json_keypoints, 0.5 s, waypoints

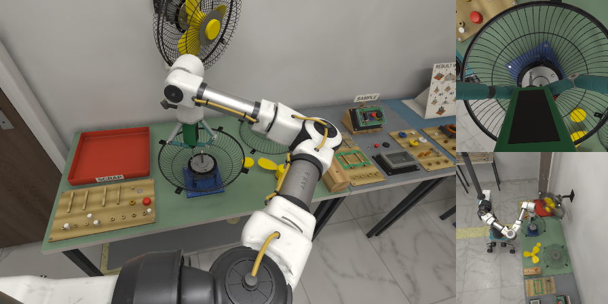R 555 -119 998, 2 0 -100, 63 -78 1, 26, tips 0 -20 165, 18 8 166, -15 10 165. Base. Camera -39 -154 1601, 69 -10 -72, -9 -99 6
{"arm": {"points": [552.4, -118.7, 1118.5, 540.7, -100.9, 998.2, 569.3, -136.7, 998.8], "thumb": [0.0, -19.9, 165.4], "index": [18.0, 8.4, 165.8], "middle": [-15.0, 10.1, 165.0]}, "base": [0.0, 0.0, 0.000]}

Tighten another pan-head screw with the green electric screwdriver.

{"arm": {"points": [552.1, -117.2, 1111.7, 546.9, -104.7, 991.4, 563.8, -130.6, 992.0], "thumb": [0.0, 5.4, 148.2], "index": [-16.0, -2.6, 143.8], "middle": [9.3, -11.3, 145.5]}, "base": [0.0, -0.2, 0.000]}
